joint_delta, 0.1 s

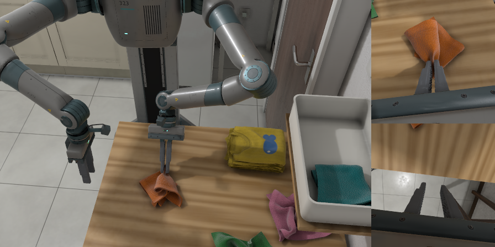R joints 102 28 -119 97 90 -63 -18, 658 -152 132, 13 0 -99, 99 -7 13, 37. L joints 82 26 -122 125 25 -78 115, 562 94 33, 60 -5 -80, -7 -100 1, 7. Torso joints 725. Base. Camera 1388 198 1184, -68 -2 -74, -2 100 -1

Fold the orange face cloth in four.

R500500500499501500499500 L483498491516472474517498 B500500500
